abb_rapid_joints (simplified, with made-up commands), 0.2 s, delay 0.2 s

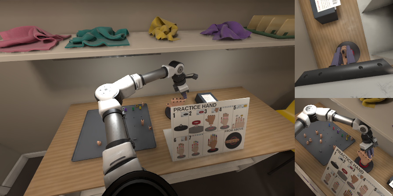R joints -19 95 86 90 76 71 23, 736 -337 171, -2 -43 -90, -100 4 0, 15. Torso joints 630. Base. Camera 252 -13 628, 73 -12 -67, -16 -99 0
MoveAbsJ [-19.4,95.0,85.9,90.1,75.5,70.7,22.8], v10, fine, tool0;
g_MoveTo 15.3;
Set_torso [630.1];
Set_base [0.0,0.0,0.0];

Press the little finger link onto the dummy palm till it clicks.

MoveAbsJ [-19.4,94.9,86.0,90.1,75.5,70.7,22.7], v10, fine, tool0;
g_MoveTo 30.3;
Set_base [-0.1,0.1,0.0];
